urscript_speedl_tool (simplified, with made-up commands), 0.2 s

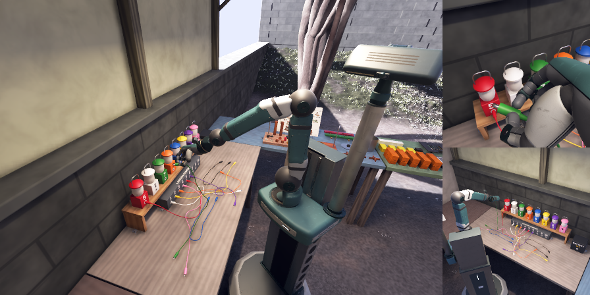R -191 568 801, -55 72 -42, -53 9 84, 2, tips 17 34 107, 19 57 108, 6 45 63. Base. Camera 1752, 1 51 86, 100 -2 0

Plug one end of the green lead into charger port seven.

speedl(in_tool([-0.120, 0.164, -0.178, -0.32, 0.16, 0.51]), a=5)
rq_move(255)
set_thumb([0.000, 0.000, 0.000])
set_index([0.000, 0.000, 0.000])
set_middle([0.000, 0.000, 0.000])
set_base([0.000, 0.000, 0.00])
